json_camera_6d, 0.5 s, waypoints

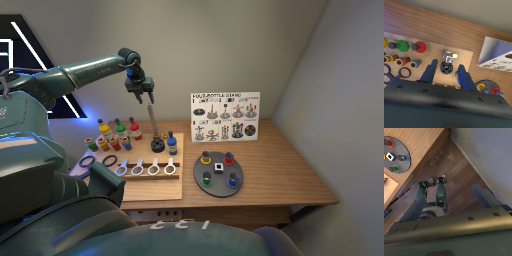R 381 92 103, 0 76 64, 87 32 -38, 110. L -228 -136 644, 1 57 82, 100 -3 1, 48. Base. Head 30 40. Camera 596, 0 -77 -64
{"right": {"position": [0.381, 0.092, 0.103], "rotation": [0.501, -0.557, 0.662, 0.866, 0.323, -0.383], "gripper": 0.110}, "left": {"position": [-0.228, -0.136, 0.644], "rotation": [-0.025, -0.820, 0.572, 1.000, -0.025, 0.008], "gripper": 0.048}, "base": [0.000, 0.000, 0.000], "head": [0.523, 0.699]}

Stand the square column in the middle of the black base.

{"right": {"position": [0.381, 0.092, 0.103], "rotation": [0.501, -0.558, 0.662, 0.866, 0.323, -0.383], "gripper": 0.110}, "left": {"position": [-0.228, -0.100, 0.696], "rotation": [-0.051, -0.823, 0.566, 0.999, -0.042, 0.029], "gripper": 0.048}, "base": [0.000, 0.000, 0.000], "head": [0.522, 0.699]}
